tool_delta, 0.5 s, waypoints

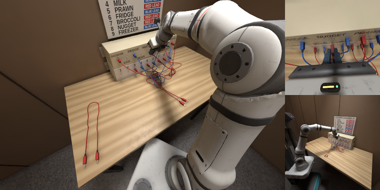R 60 313 603, -31 82 49, 85 1 52, 11. Base. Head 26 52. Camera 491, 0 78 62, 100 0 0

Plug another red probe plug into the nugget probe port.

R511501505500501500489 B500500500 E500500
